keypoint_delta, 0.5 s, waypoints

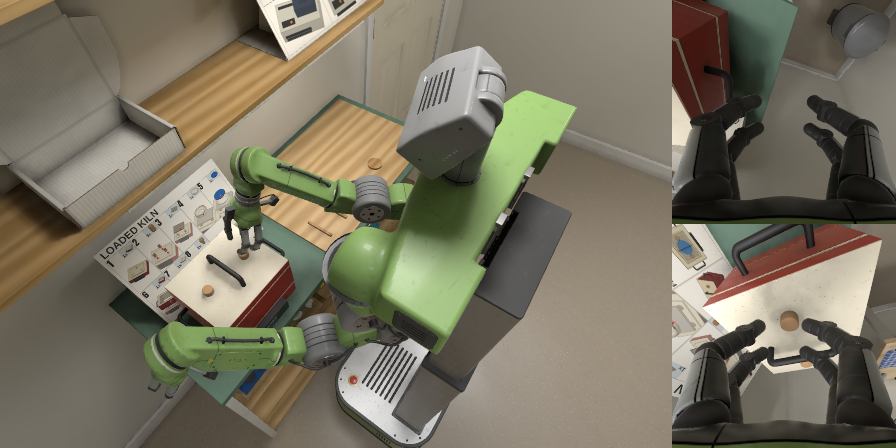R -279 869 550, -28 94 -20, 59 0 -81, 39, tips 18 -28 147, 18 28 147, -18 27 147, -18 -27 146. L -396 907 234, -36 93 12, -31 0 -95, 49, tips 19 33 147, 18 -33 146, -18 -32 146, -18 33 147. Base. Camera 1116, -3 82 57, 100 3 0

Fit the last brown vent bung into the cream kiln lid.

R568477585503501513490500505t500499500i500500500m500500500r500500500 L501500501498499495500499503t500500500i500500500m500500500r500500500 B500500500
